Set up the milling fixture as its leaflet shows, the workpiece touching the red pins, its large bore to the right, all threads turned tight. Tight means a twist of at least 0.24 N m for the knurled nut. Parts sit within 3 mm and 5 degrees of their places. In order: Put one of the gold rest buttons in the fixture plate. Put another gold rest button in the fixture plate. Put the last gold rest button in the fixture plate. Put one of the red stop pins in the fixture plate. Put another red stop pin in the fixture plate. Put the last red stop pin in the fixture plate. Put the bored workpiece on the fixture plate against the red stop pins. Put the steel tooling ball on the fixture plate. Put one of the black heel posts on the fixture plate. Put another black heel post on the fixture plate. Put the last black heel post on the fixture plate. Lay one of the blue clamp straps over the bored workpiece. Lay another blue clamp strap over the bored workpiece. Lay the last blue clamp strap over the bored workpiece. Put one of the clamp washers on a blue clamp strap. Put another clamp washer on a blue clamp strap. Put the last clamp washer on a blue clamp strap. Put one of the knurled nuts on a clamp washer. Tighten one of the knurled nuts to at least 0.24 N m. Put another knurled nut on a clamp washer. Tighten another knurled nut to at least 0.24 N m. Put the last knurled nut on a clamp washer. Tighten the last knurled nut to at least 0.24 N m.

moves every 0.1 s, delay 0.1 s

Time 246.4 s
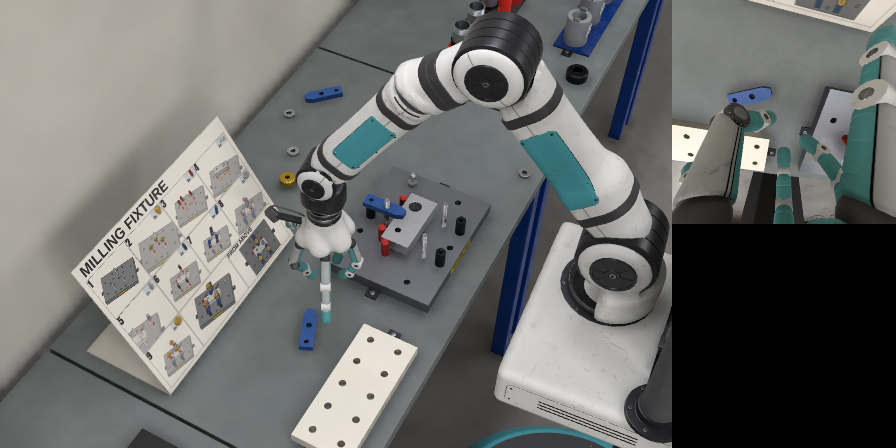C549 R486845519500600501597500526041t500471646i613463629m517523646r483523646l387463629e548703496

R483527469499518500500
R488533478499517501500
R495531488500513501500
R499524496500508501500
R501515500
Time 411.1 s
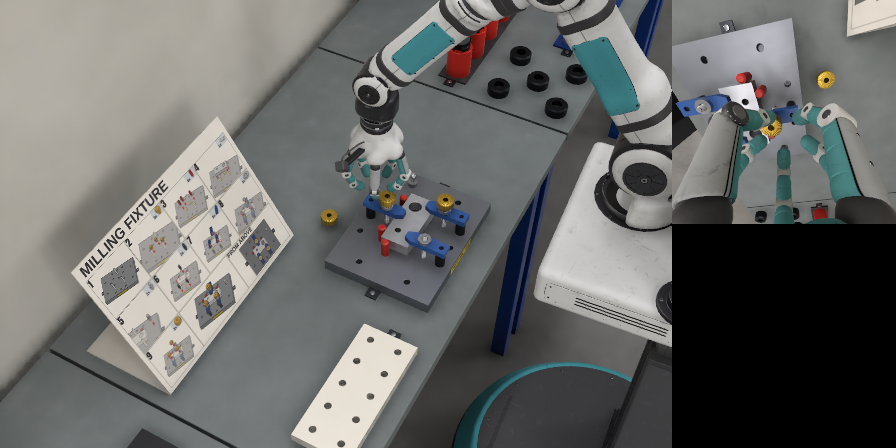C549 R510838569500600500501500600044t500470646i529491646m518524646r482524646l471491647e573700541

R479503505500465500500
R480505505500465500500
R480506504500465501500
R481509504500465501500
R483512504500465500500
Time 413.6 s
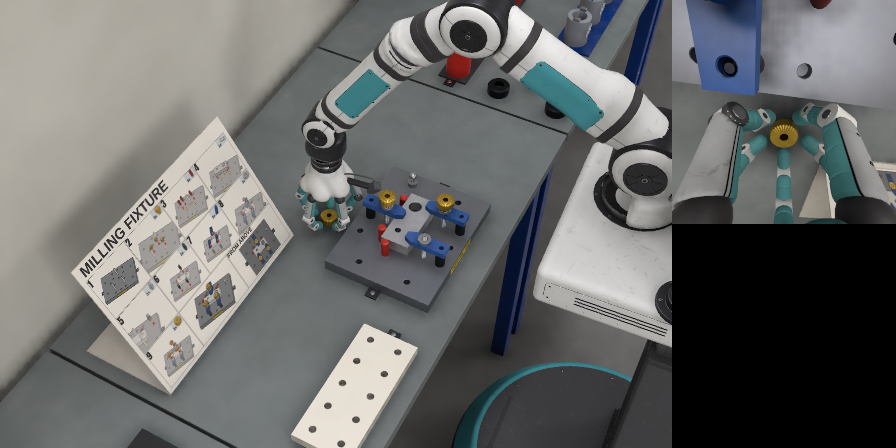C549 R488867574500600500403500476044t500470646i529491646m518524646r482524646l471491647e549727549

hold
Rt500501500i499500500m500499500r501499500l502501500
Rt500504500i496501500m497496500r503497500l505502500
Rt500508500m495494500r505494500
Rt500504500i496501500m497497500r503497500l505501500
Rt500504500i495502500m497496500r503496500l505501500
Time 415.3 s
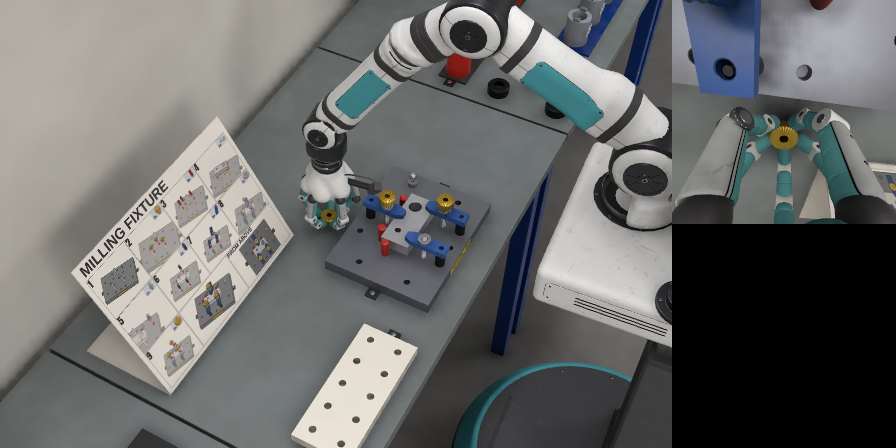C549 R488868574500600500403499476027t500478645i521493645m513517645r488518645l480493646e549727549

R501494501500499500500
R501489500500497500500
R502481499500488500500
R504475497500478500500
R506470494500471500500t500517491i476507486m485481486r513480486l525509485
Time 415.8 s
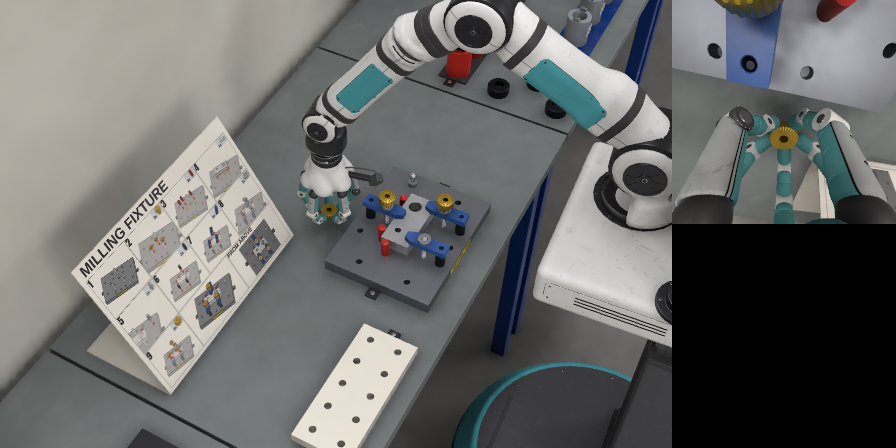C549 R488862574500600500407500464027t500478645i521493645m513517645r488518645l480493646e551724549

R509468491500468500500t500519489i473508483m484478483r515478483l527510482
R513470487500466500500t500521487i471509480m482476480r517475480l530511479
R517473483500465500500
R521478480500465500500i471508480
R523481480500466500500t500521488r516475480
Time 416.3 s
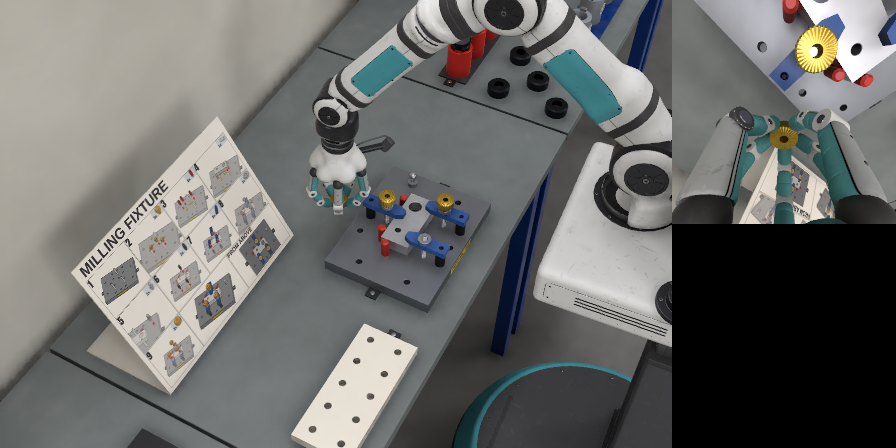C549 R494847566499600500445500416026t500479645i521494645m512517645r488518645l480493646e560711543

R526485480500466499500
R527488480500465499500
R529491481499465500500
R530492482499466500500
R532494484500466500500
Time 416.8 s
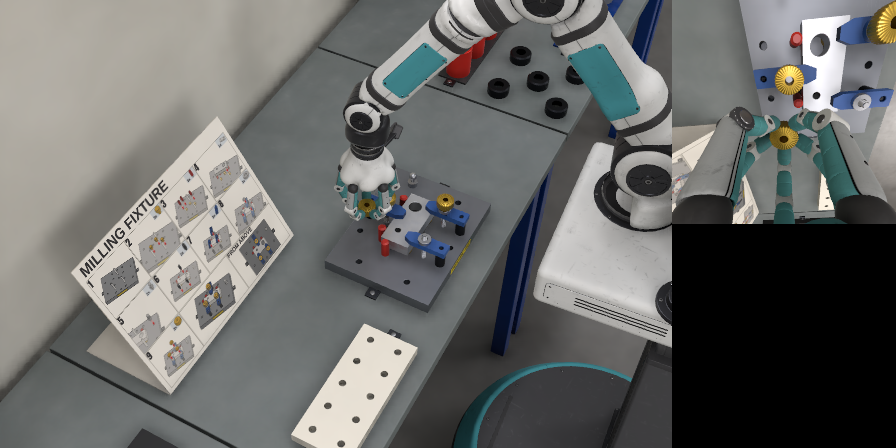C549 R508841555500600499508500400026t500479645i521494645m512517645r488517645l480493646e570701536

R533496485500465500500
R533497486500466500500
R534498488500466499500
R534500490500466499500
R532502492499468500500i471506481l529512479
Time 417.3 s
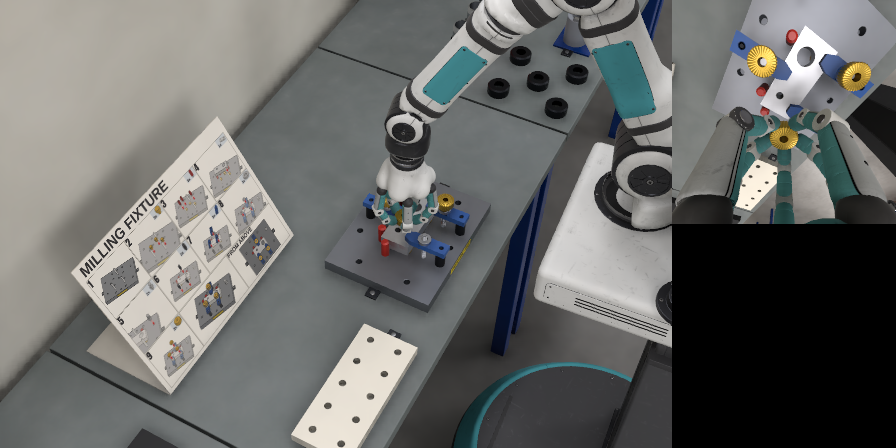C549 R526839547500600500566500425026t500479645i521494645m512517645r488517645l480493646e581694532

R523506495499475500500
R513509498500484500500
R506509500500492499500
R502505500
hold
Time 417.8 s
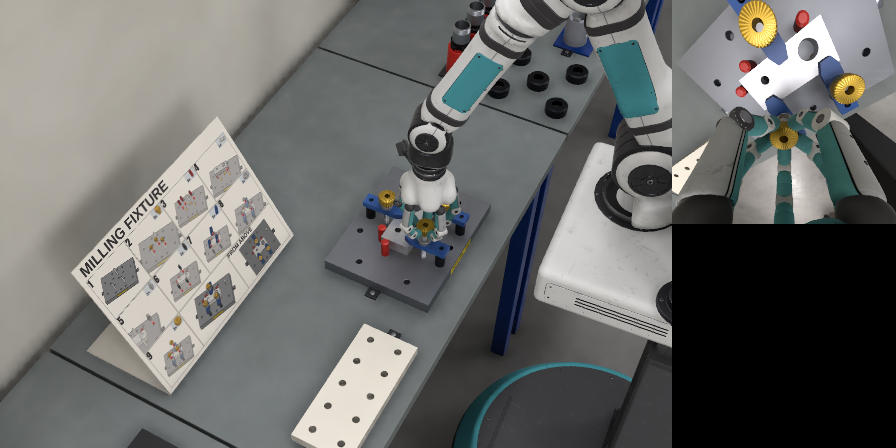C549 R534843545501600499587499451026t500479645i521493645m512517645r488518645l480493646e583693531

R501499501500500501500
R501499501
hold
hold
R502500501
R502501501
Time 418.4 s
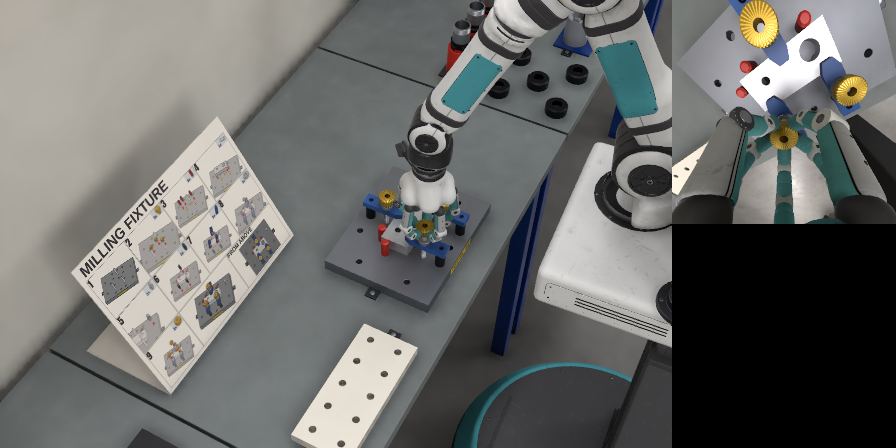C549 R534844545500600500587500452026t500479645i521493645m512517645r488518645l480493646e583693531

R502502501
R501502501
R501502500
R501503500500500500500
R501503501
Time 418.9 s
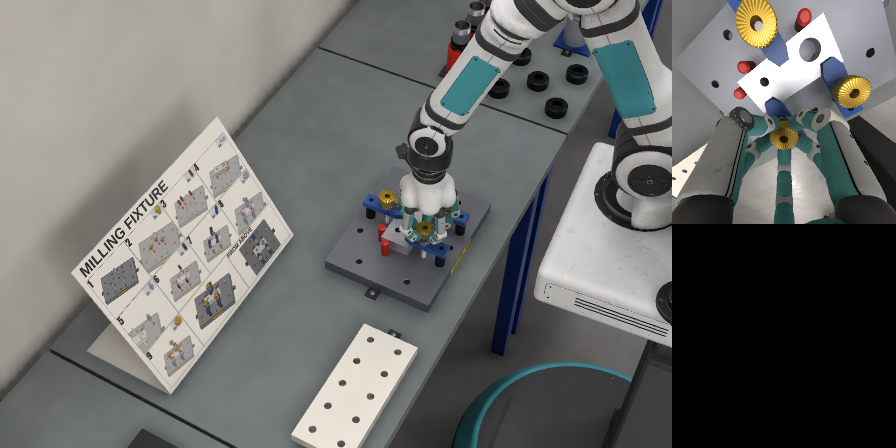C549 R534845545500600499587499451026t500479645i521493645m512517645r488518645l480493646e582694532

R501502501
R501501500i471508480r515474480
hold
hold
R501500500500521500500
R501500500500542500500
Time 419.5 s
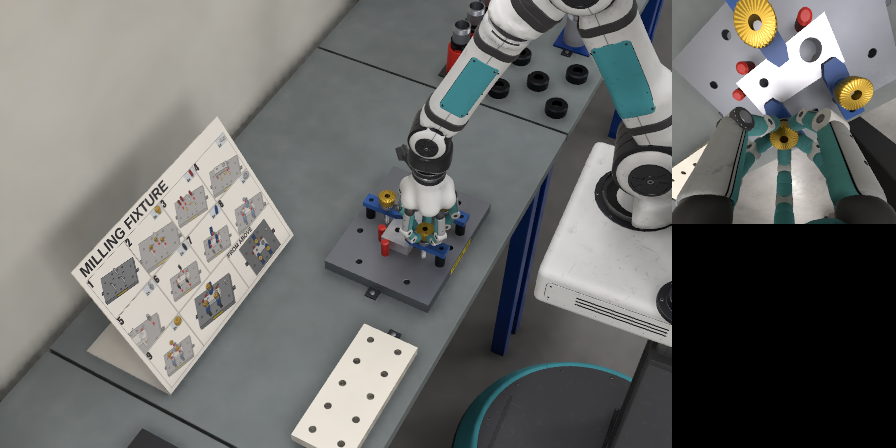C549 R534846545500600500587500451026t500479645i521493645m512517645r488518645l480493646e580694532

R501500500500551500500
R501499500500552500500
R501499500500553500500
R501499500500553500500
R501499500500553500500
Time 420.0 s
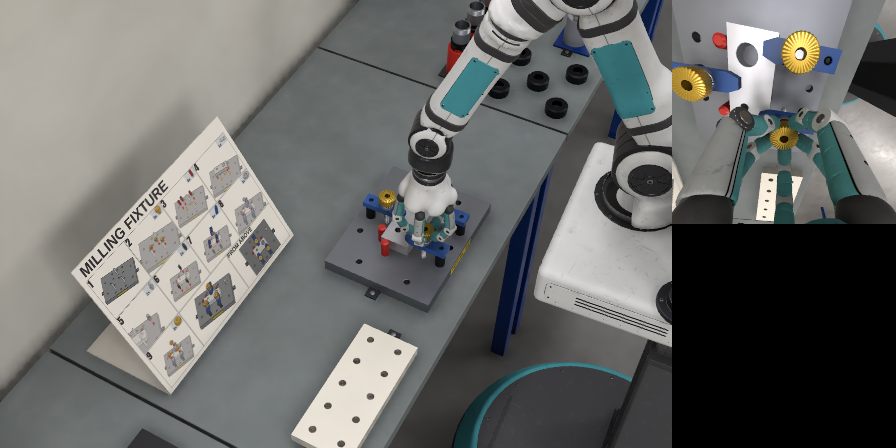C549 R534846545500600500517500401026t500479645i521493645m512517645r488518645l480493646e581694532

R501499500500553500500
R501499500500552500500
R501499500500552500500
R501499500500553500500
R501499500500553500500
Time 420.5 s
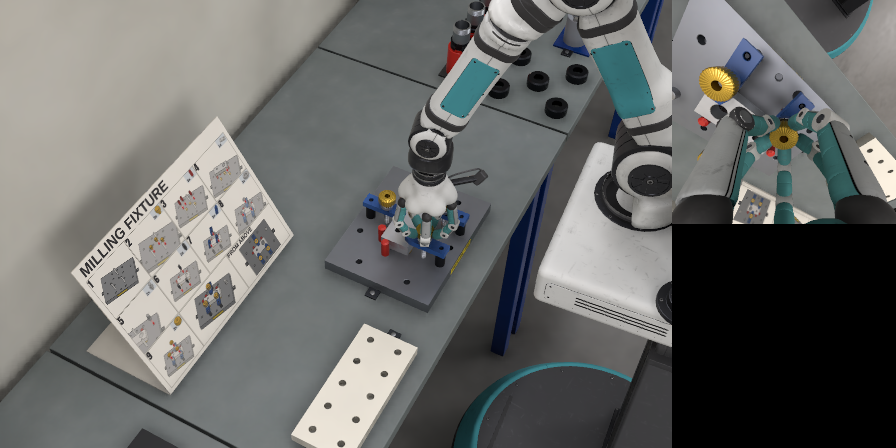C549 R534846545500600500427500432026t500479645i521493645m512517645r488517645l480493646e581694532

R501499500500553501500
R501499500500553501500
R501499500499553500500
R501499500499553500500
R501499500500553500500m483476481r514474480l530510479
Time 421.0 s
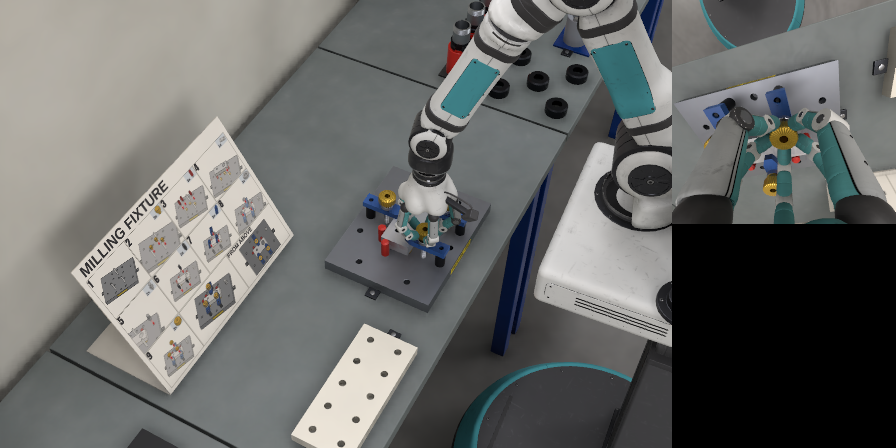C549 R534846545500600500403500524026t500479645i521493645m512517645r488517645l480493646e581694532

R501499500500552500500
R501499500500552501500
R502499500500553501500
R501499500500553500500
R501499500500553500500
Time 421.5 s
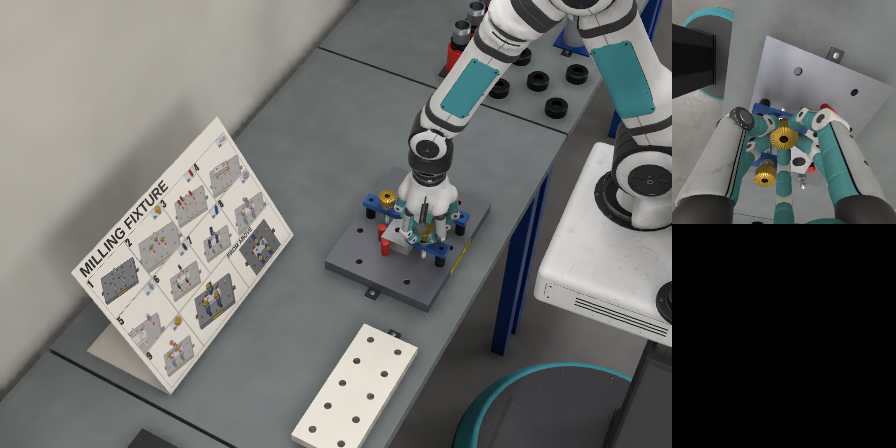C549 R534846545500600500476500597026t500479645i521493645m512517645r488517645l480493646e580694532

R501499500500553500500
R501499500500553501500
R501499500500553501500t500519489i473507483m484478483r514476483l527511482
R501499500500553500500t500509496i487503494m492489494r506488494l513505494
R501499500500553500500t500499500i499500500m500499500r500499500l501500500
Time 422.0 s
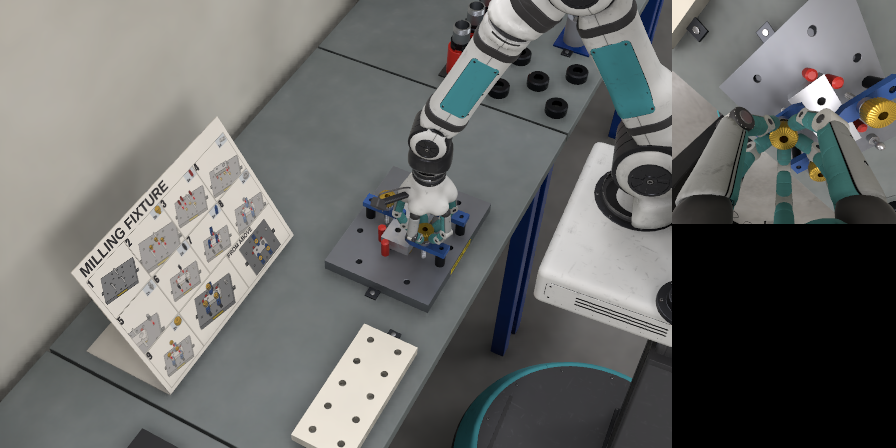C549 R534847545500600500561500579027t500479645i521493645m512517645r488517645l480493646e580694532

R501500500500552500500i501500500m500501500r499500500l500499500
R501500500500552500500m500500499r500500499l500500499
Rt500500499i500500499m500500499r499500499l500500499
R501500500500488500500t500499499i501500499m500501499r499501499l499499499
R501500500500457500500t500494500i505498500m503505500r496504500l494498500
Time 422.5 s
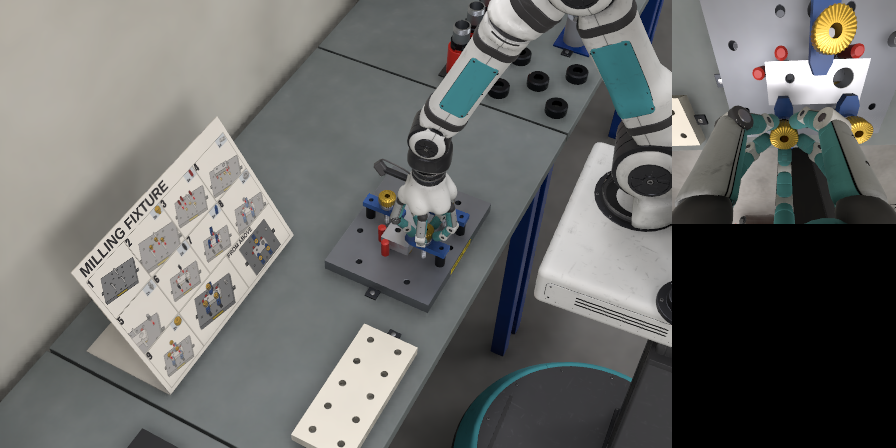C549 R534846545501600500600499506031t500477646i523493646m514519646r487520646l478492646e580694532

R501500500500448500500t500491500i508497500m505507500r495506500l491497500
R501499501500447501500t500493501i506498501m506507501r496505501l492498501
R502499501500447501500t500497501m503504501l496499501
R502499501500447500500m501501501r499502501
R501499500500448500500t500500501
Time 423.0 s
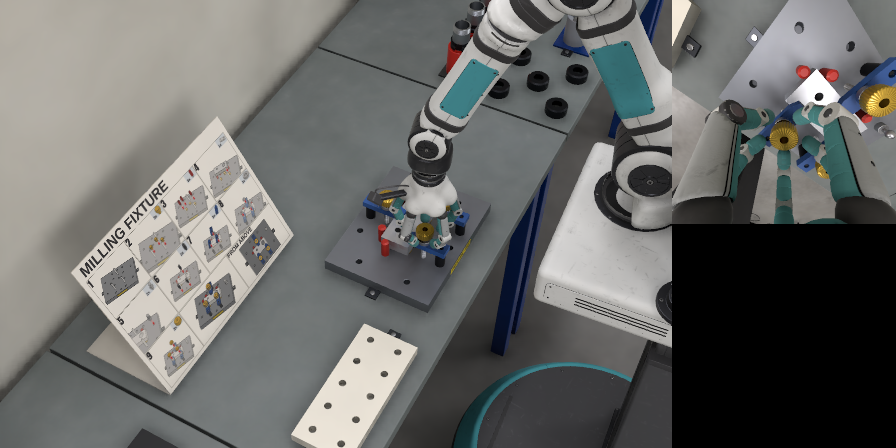C549 R534847545500600500557500582047t500468646i530490646m519527646r482525646l470490646e580694532

R501499500500448500500
R502499501500447500500
R502499501500447500500
R501499501500447500500
R501499500500447500500
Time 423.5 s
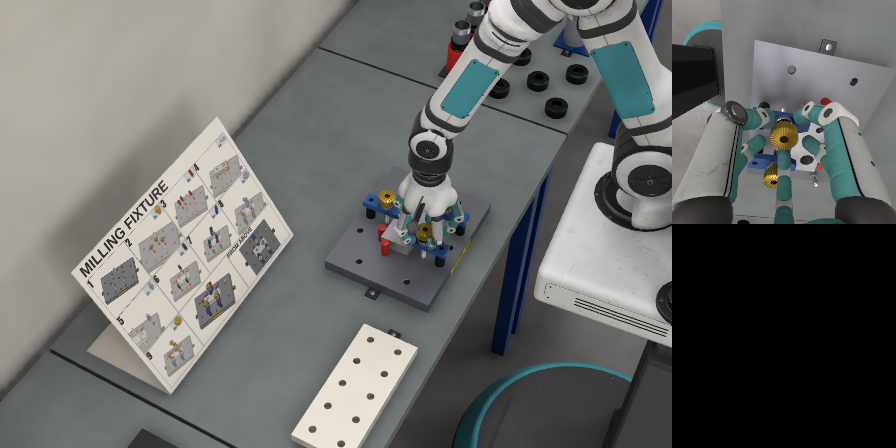C549 R534847545500600501463499593048t500468647i530490646m519526647r482526646l470490647e580694532

R501500500500448500500
R501500500500448500500
R501499501500447500500
R502499501500447500500
R502499501500448500500
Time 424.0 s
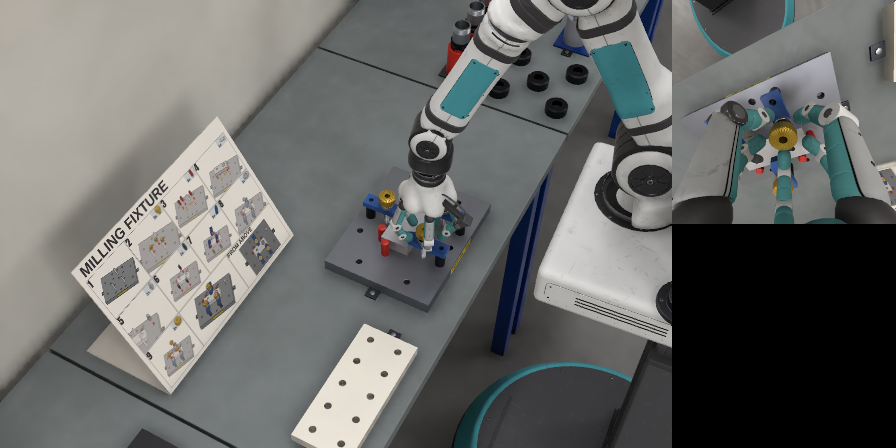C549 R534847545500600500402500519048t500468647i530490646m519526647r482526646l470490647e580694532

R501499500500448500500
R501499500500447500500
R501499501500447500500
R502499501500447500500
R502499501500448500500
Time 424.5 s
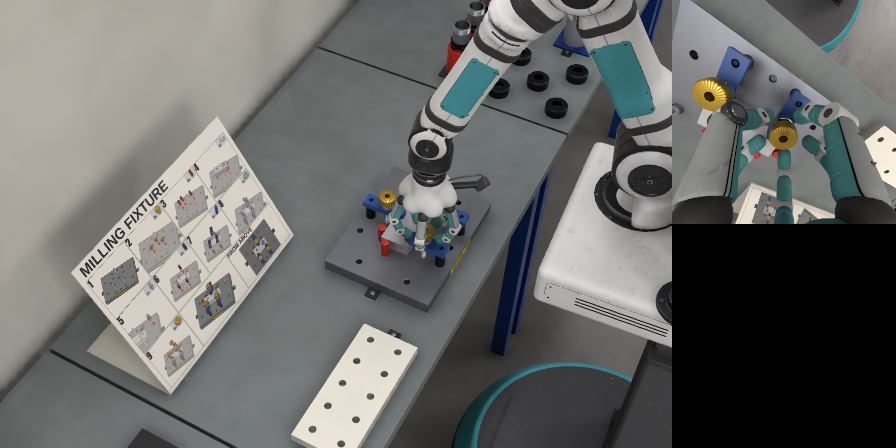C549 R534847545500600500430500429048t500468647i530490646m519526647r482526646l470490647e580694532

R501500500500448500500
R501500500500447500500
R501499500500447500500t500503500i498500500m499498500r501498500l503501500
R501499501500447500500t500507500i495502500m497495500r503495500l506503500
R502499501500447501500t500510500i492503500m495492500r505493500l509504500
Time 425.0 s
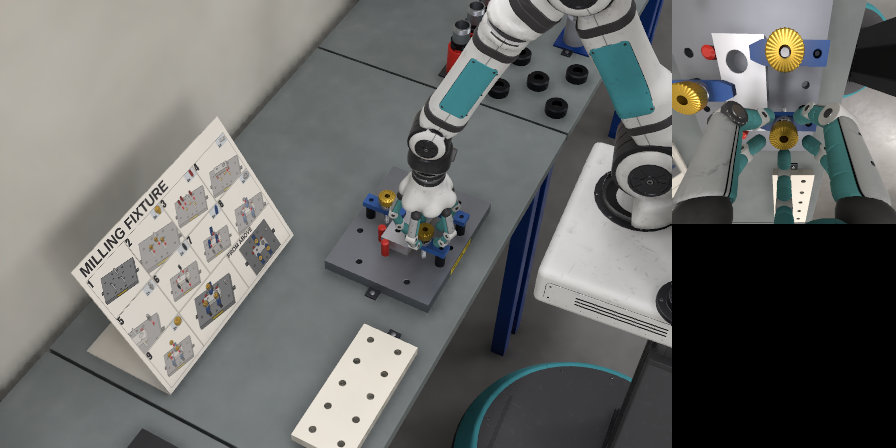C549 R534847545500600500521500402047t500469647i530490646m518526647r482526646l470490647e580694532

R502499501500448501500t500505500i491503500m494492500r506492500l505502500
R501499500500453500500t500505500i496501500m497496500r503496500l506502500
R501499500500471500500t500501500i498500500l502500500
Rt500509496i490503495m494491495r506492495l512504495
Rt500516492i480505489m488483488r512485489l520506488
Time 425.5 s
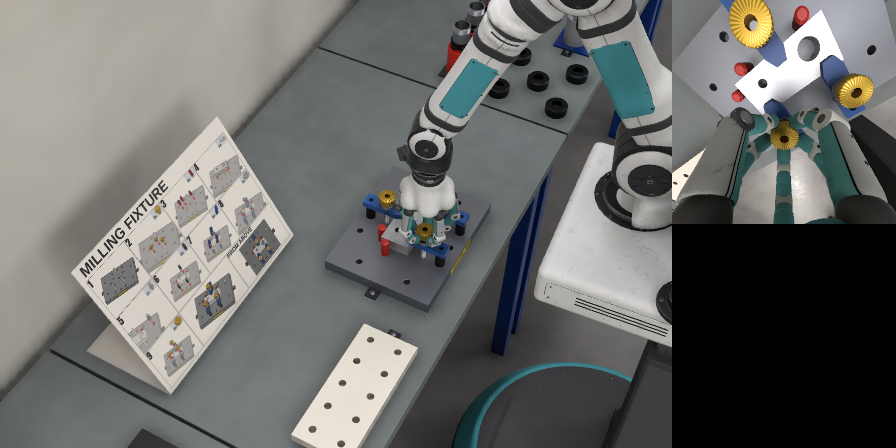C549 R534847545500600500587500451031t500476647i523493647m514520647r486519647l478493647e580694532

Rt500512493i485504491m491486491r510488492l515505491
R502499501500505500500t500510495i487503493m493488493r508491494l512504493
R502498501500524500500
R502498501500543500500t500512495i485504493m491487492r509489493l514504493
R502499501500552500500t500514492i482505490m489484489r511487490l517505490
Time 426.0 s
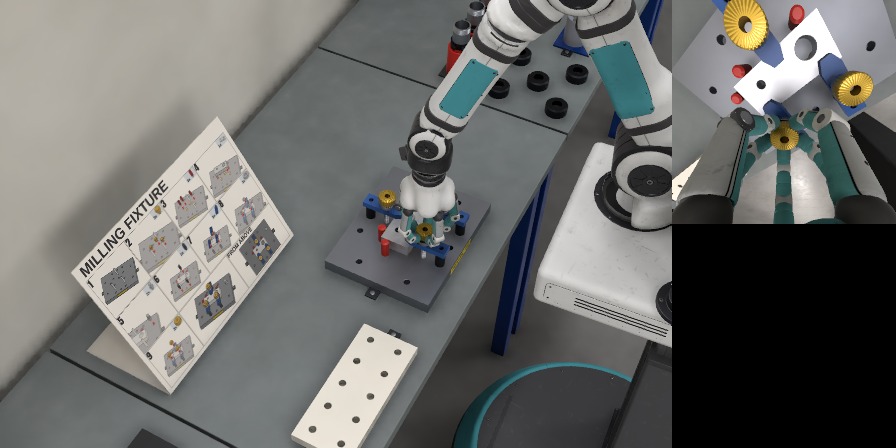C549 R534847545500600500579500439028t500478646i522493646m513518646r487517646l480494646e580694532

R502498500500553500500t500517491i479506488m487482487r513484488l521506488
R502498500500553500500m487481487
R502498500500553500500i478506487r513484488l521506487
R502498500500553500500
R502498500500552500500
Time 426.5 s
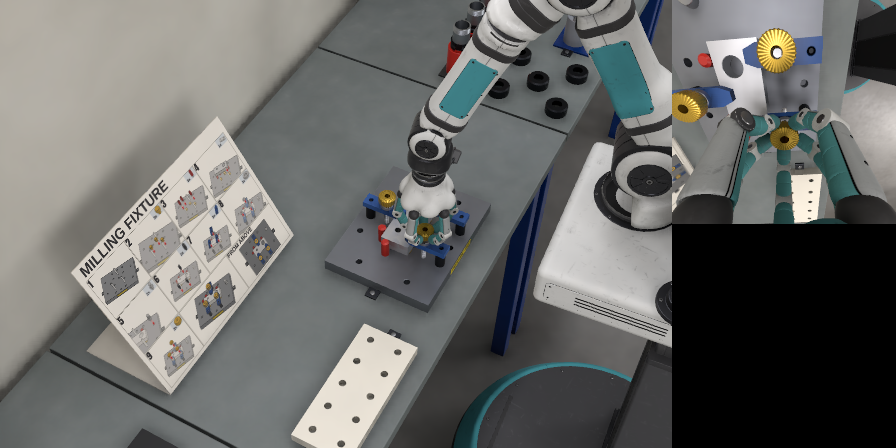C549 R534847545500600500493500400028t500478646i521493646m513518646r487517645l480494646e580694532

R502498500500552500500
R502498500500553500500
R502498500500553500500
R502498500500553501500
R501498500500553501500
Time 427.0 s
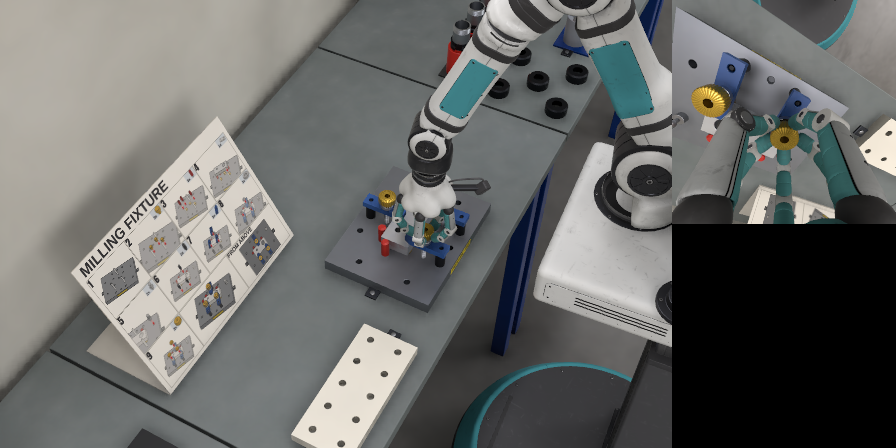C549 R534847545500600500413500451028t500478646i521493646m513518646r487517645l480494646e580694532

R501498500499553500500
R501498499499552500500
R501498499500552500500
R501498500500553500500t500517491l521505488
R501498500500553501500
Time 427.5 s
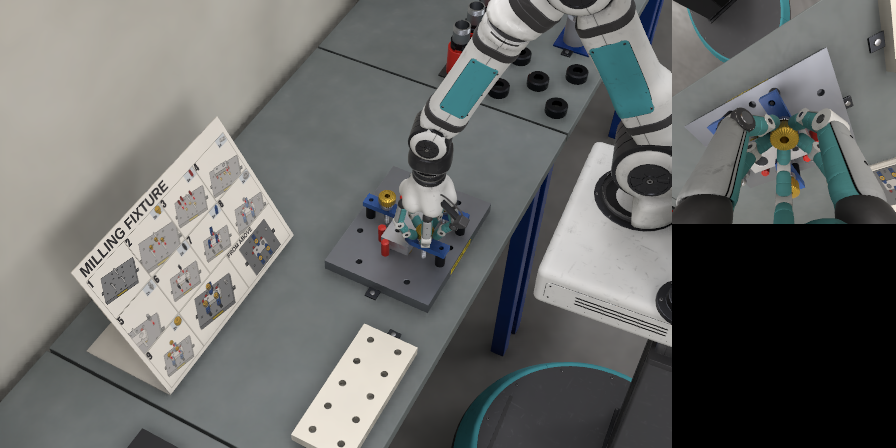C549 R534847545500600500411500546028t500478646i521493646m513518646r487517645l480494646e580694532

R501498500500553501500
R501498500500553500500
R500498500500553500500m486482487r514485489l521504488
R500498500500552500500
R501498500500552500500
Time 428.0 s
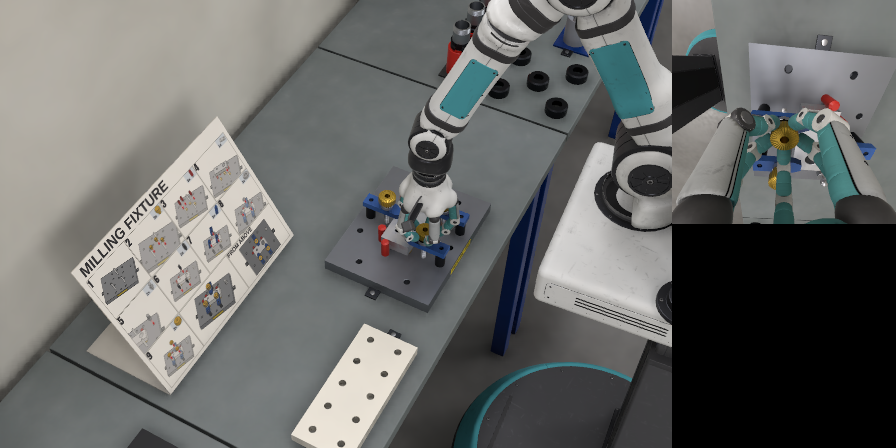C549 R534847545500600500490500600028t500478646i521493646m513518646r487517645l480494646e580695532

R501498500500553500500
R501498500500553500500t500513493i483505490m489485490r511488491l517504491
R501498500500553500500t500505498i493502497m496494497r505495497l507502497
R501498501501553500500t500499500i500499500m500500501r499500500l499500500
R501498501501553500500m500501500
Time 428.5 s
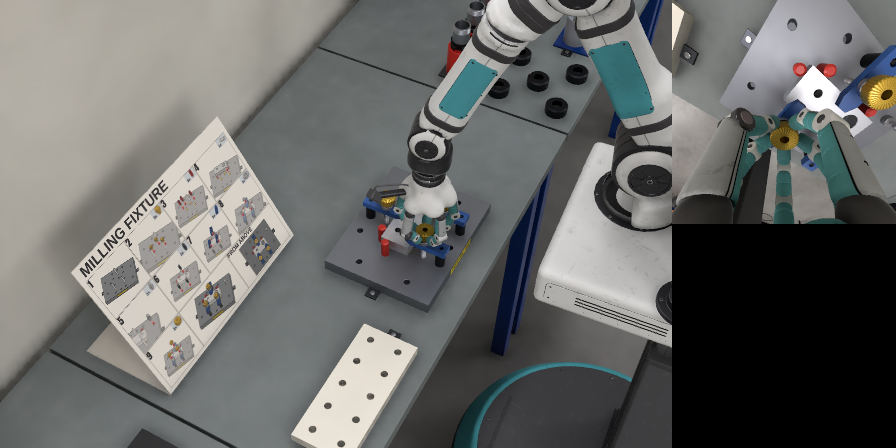C549 R534847545501600500578500563028t500478646i522494646m513518646r487518646l480494646e580695532

R501499501500551501500t500499500i501500500r500501500
R501499501500521501500m500501499r500500499l500499499
R502499500500479500500t500498499i503500499m501502499r499502499l499498499
R502499500500454500500t500493500i506498500m504505500r496505500l494497500
R501499500500448500500t500492500i508497500m505506500r495508500l491497500
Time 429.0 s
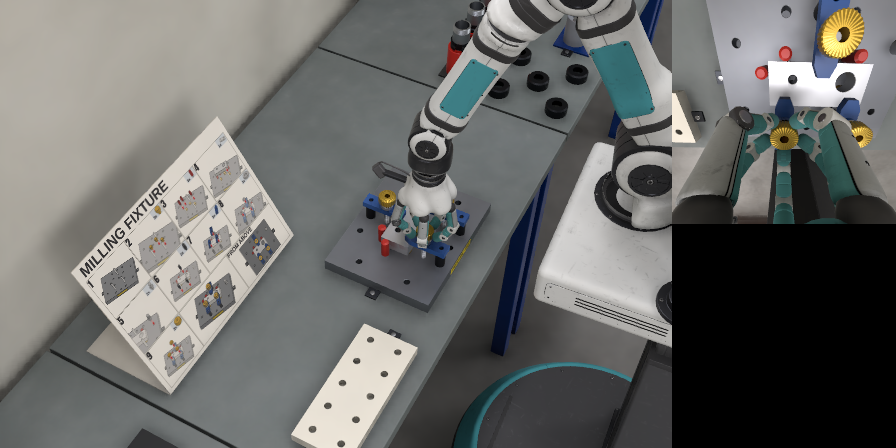C549 R534847545500600500598500521033t500476647i524493646m514520646r485519646l478493646e580694532

R501499501500447500500m503505501r496506501l493498501
R502500501500447500500i503499501r498503501
R502500501500447500500
R501499500500447500500
R501499500500448500500
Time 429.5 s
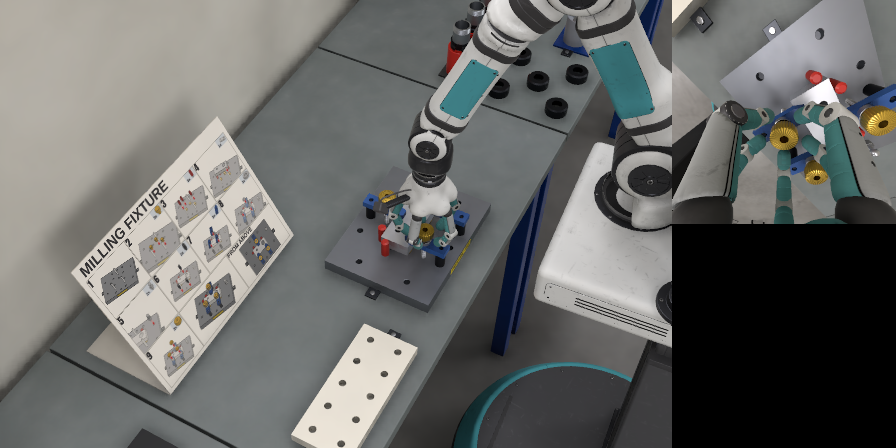C549 R534847545500600500536500593048t500468647i531490647m518526647r481526647l470490647e580694532

R501499500500448500500
R502499501500447500500
R502499501500447500500
R501499501500448500500
R501499500500448500500
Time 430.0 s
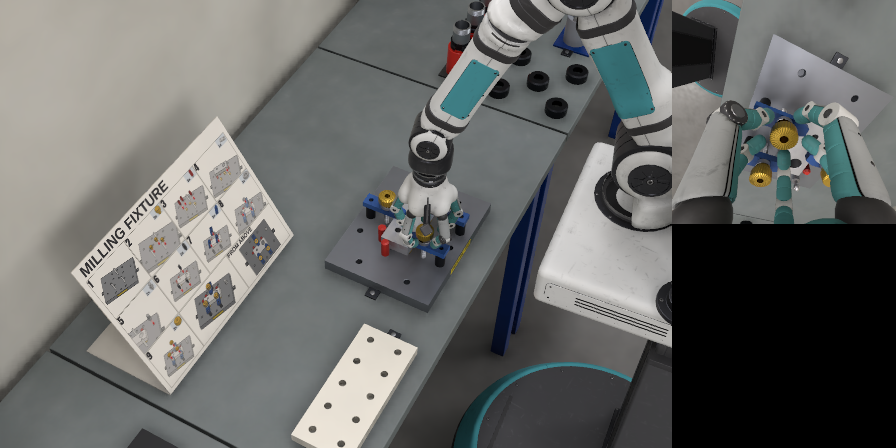C549 R534847545500600501442499581048t500468647i531490647m518526647r481526647l470490647e580694532

R501500500500447500500
R501500501500447500500
R501499501500447500500
R502499500500448500500
R502499500500448500500
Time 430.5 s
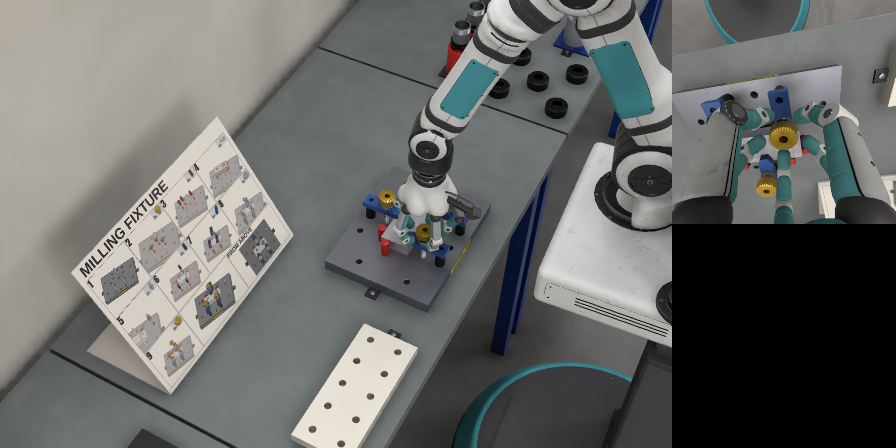C549 R534847545500600500400500496048t500468647i531490647m518526647r481526647l470490647e580694532

R501499501500447500500
R501499501500447500500
R502499501500447500500
R502499500500447500500
R501499500500448500500
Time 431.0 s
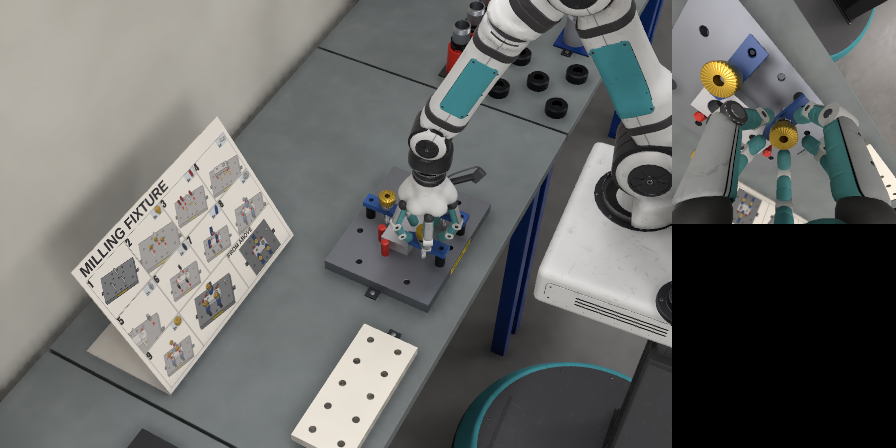C549 R534847545500600500449500414048t500468647i531490647m518526647r481526647l470490647e580694532

R501499501500448500500
R501499501500447500500t500504500i496501500m498496500r502497500l503501500
R501499500500447500500t500507500i493502500m496493500r504494500l507502500
R501499500500448501500t500510500i490503500m494491500r506492500l510503500
R502499501500448501500t500505500i494502500m496495500r503496500l505502500
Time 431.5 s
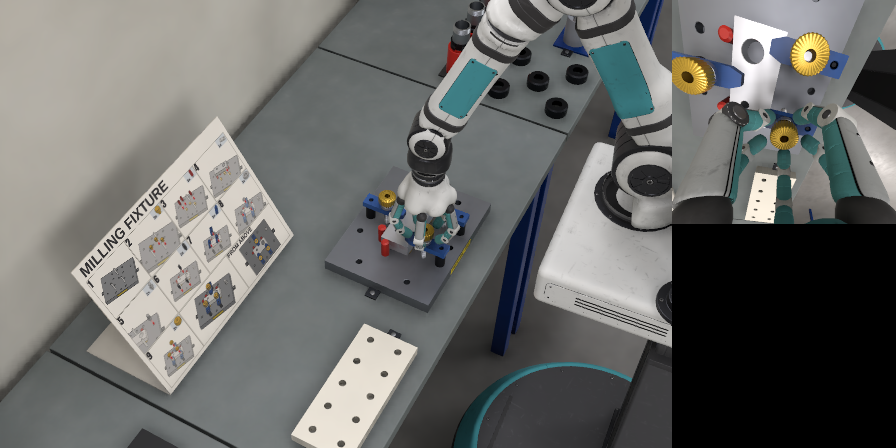C549 R534847545501600500544499410043t500471647i528491647m517524647r482524647l472491647e580695532

R502499501500455500500t500505500i494502500m497496500r504495500l505502500
R501500500500475500500t500506497i490503495m494492495r506492496l509503496
R501500500t500514492i480506488m488481487r512483488l520507488
Rt500516490i477507485m486479484r513482486l522508485
Rt500514492i480506488m489481488r511485489l519507488
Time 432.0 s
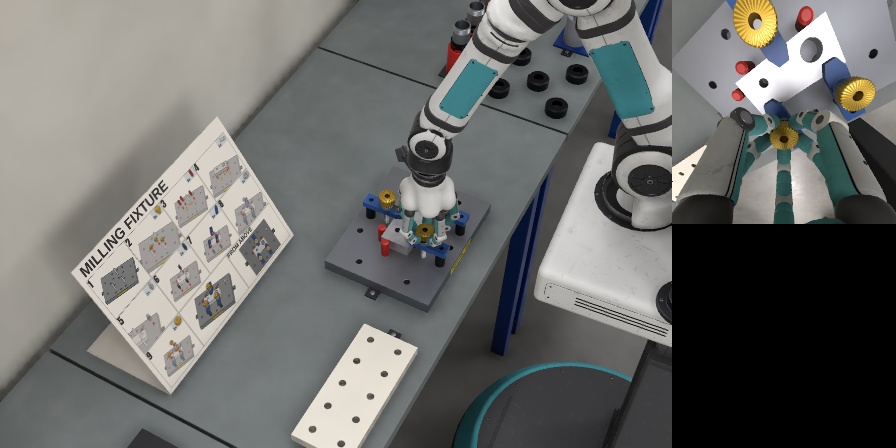C549 R534847545500600500588500452028t500478646i521493647m512519647r487518646l479493646e580695532

R501498500500509500500t500511494i484505491m491484490r509488492l516505491
R501498500500529500500t500513494i482506490m490483489r510486491l518506490
R501498500500545500500t500513493i481507489m489482489r510485490l519505489
R501498501500552500500t500515492i479508487m487481487r511483489l521506488
R501498501500553501500t500518490i476509484m486478484r513480486l524506485
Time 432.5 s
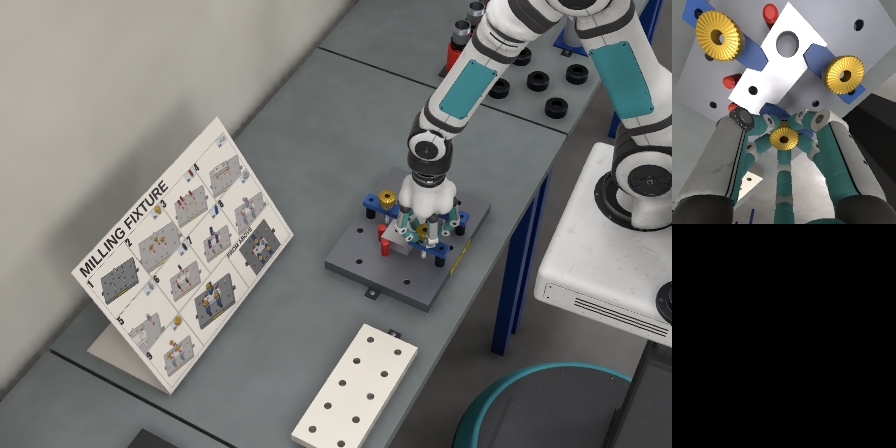C549 R534847545501600500563500423027t500478646i521493646m513518646r488517645l479494646e580695532

R501498500500553501500t500519489i473510482m484476482r514478484l527507483
R501498500500553500500i474510482
R501498501500552500500r514479484
R501498501500552500500m485476482l526507483
R502498500500553500500
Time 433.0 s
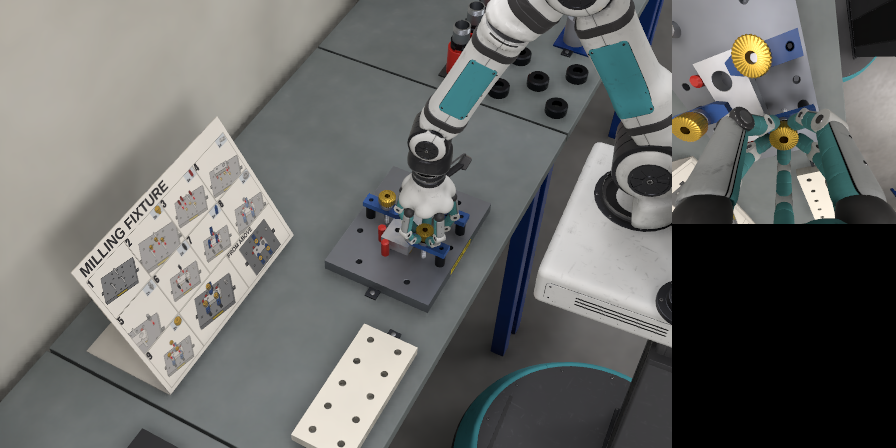C549 R534847545500600500470500405027t500478645i521493646m512518646r488517645l479493646e580695532

R502498500500553501500
R502498500500553501500
R502498500500553500500
R502498500499553500500t500520489l527506483
R502498500500553500500
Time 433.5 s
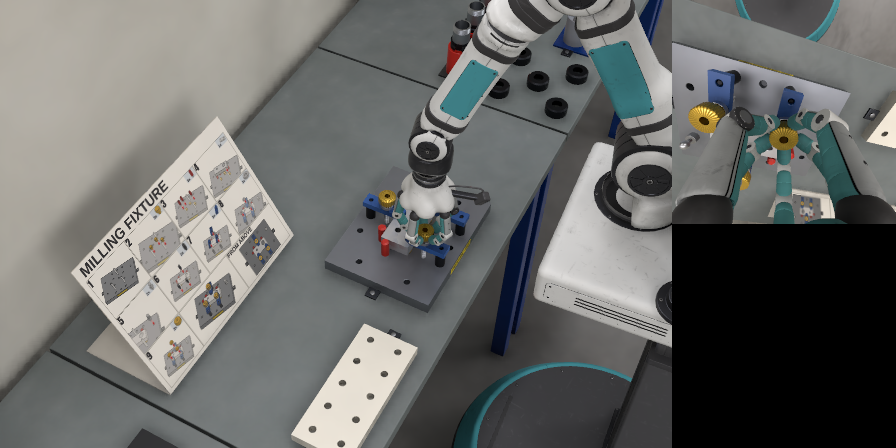C549 R534847545500600500404500473027t500478645i520493646m512518646r488517645l479493646e580695532

R502498500500553500500
R502498500500552500500
R502498500500552500500
R501498500500553500500
R501498500500553501500
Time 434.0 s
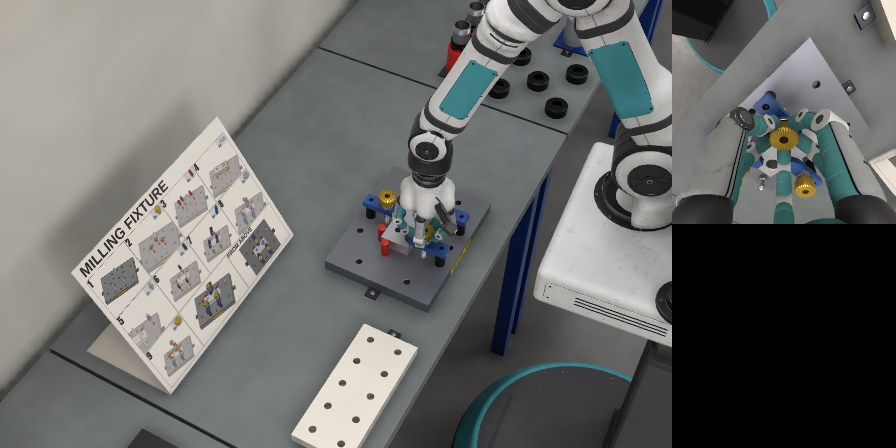C549 R534847545500600500424500566027t500478645i520493646m512518646r488517645l479493646e580695532

R501498500500553501500
R501498500500553500500t500519489i475510483m486475482r513479484l527505483
R501498500500553500500
R501498500500553500500
R501498500500553501500
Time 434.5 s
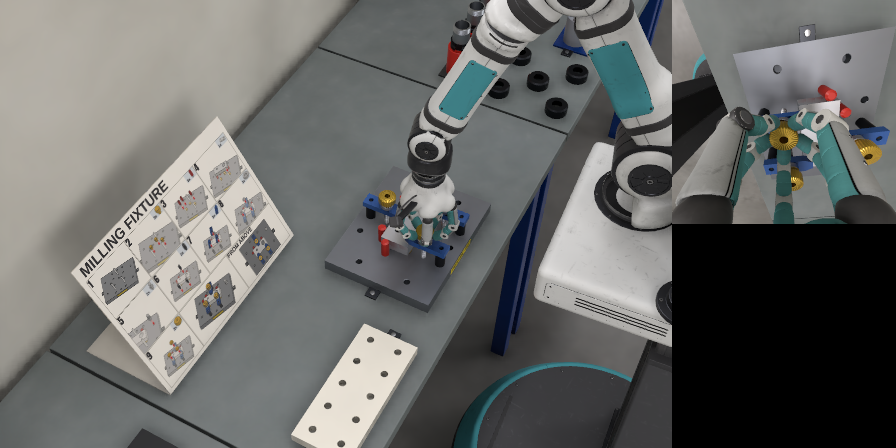C549 R534848545501600500514500599027t500478645i521493646m512518646r488517645l479493646e579695532

R501498500500552501500t500514493i482508489m490482489r510485490l520504489
R501498500500552500500t500504498i494502497m497494497r503495497l506501497
R501498500500553500500t500499500i501500500m500501500r500501500l499500500
R501498500500553500500
R501498500500548500500t500499500m500500499r499500500
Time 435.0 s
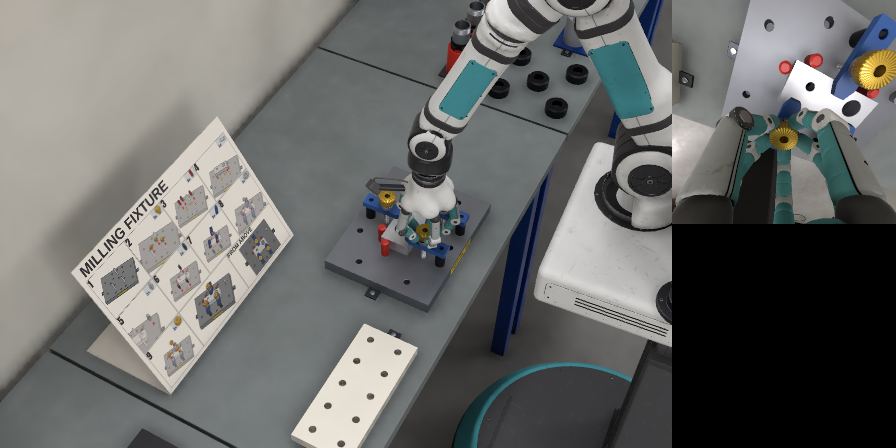C549 R534847545501600500590500543029t500477646i522493646m513519646r487518646l478493646e580695532

R501499500500513500500i500500499m500500499l500499499
R501499500500472500500t500497499i502500499m501502499r498501499l498498499
R501499501500452500500t500493500i507498500m505506500r495506500l492497500
R501499501500448500500t500492500i509497500m506507500r494508500
R502499500500447500500t500495501i506498501m505505501
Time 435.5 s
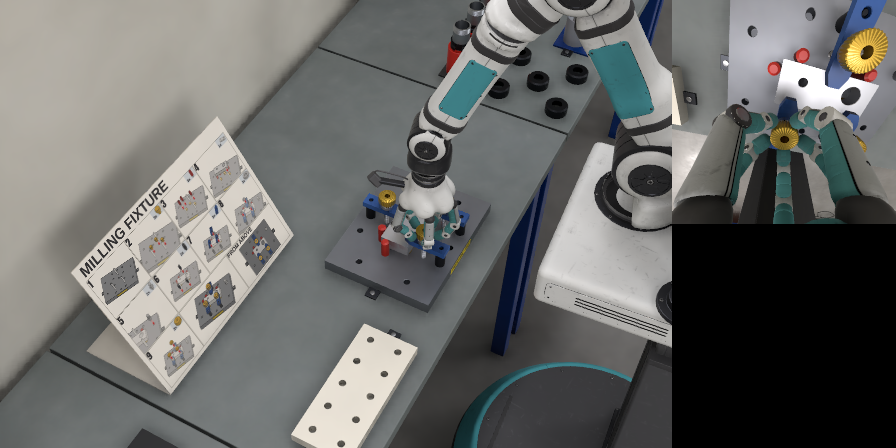C549 R534847545501600500590499543036t500473645i525492646m515522646r485520646l476492645e579695532

R502499500500447500500r498503501
R501499501500447500500r500501501l499500501
R501499501499447500500m500499500
R502500500499448500500
R502500501500448500500
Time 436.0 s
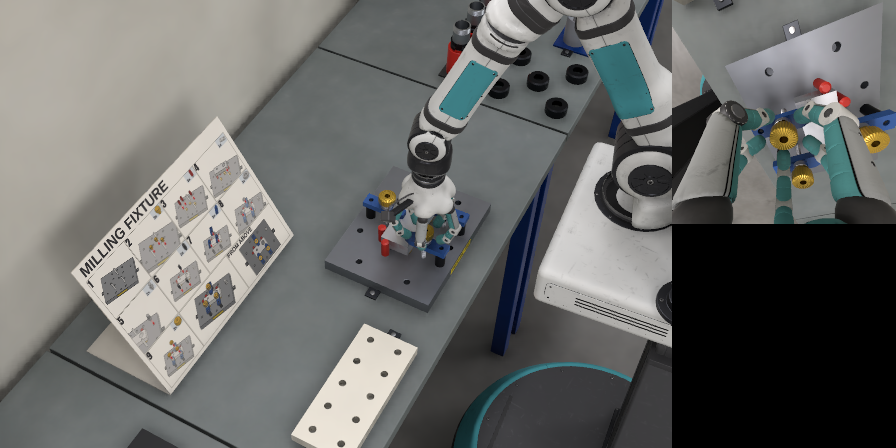C549 R534847545501600500513499599049t500468646i531490647m519526647r481526647l469490647e580695532

R501499501500447500500
R501499500500447500500
R501499500500448500500
R501499501500448500500
R501499501499447500500
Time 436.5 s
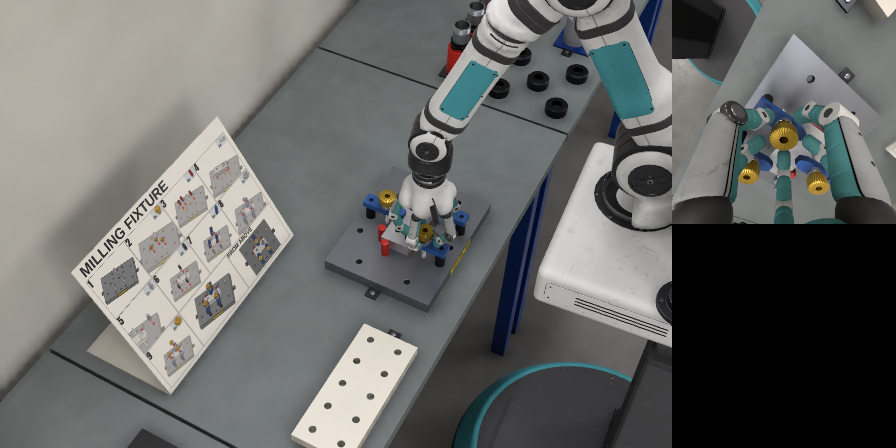C549 R534847545500600501424500566048t500468646i531490647m519526647r481526647l469490647e580695532

R502499501499447500500
R502499500500447500500
R501499500500447501500
R501499500500448500500
R502499501500448500500
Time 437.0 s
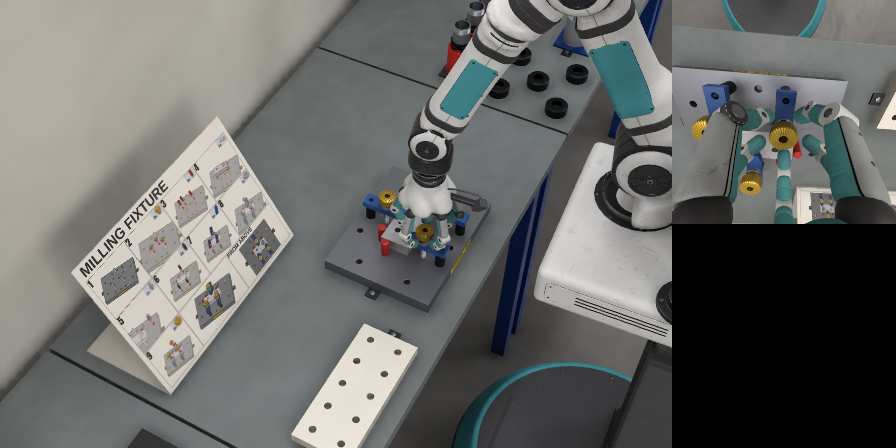C549 R534847545500600500404500472048t500468646i531490647m519526647r481526647l469490647e580695532

R501500501500447500500
R501499501500447500500
R501499500500447500500
R502499500500448500500
R502499501500448500500i499500500m499500500r501499500l501500500
